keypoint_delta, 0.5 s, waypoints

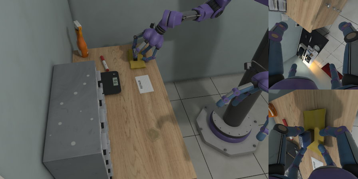R 27 823 1020, -57 82 -5, 64 41 -65, 69, tips 0 -52 179, 39 0 176, 0 37 175, -52 3 179. L 391 637 436, -47 82 -33, 7 40 91, 195, tips 0 110 179, 110 0 179, 0 -110 179, -110 0 179. Camera 866, -1 75 67, 100 1 0

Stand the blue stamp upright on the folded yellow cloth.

R500480500478486523522514478t500489500i523500503m500526504r488497500 L500500500
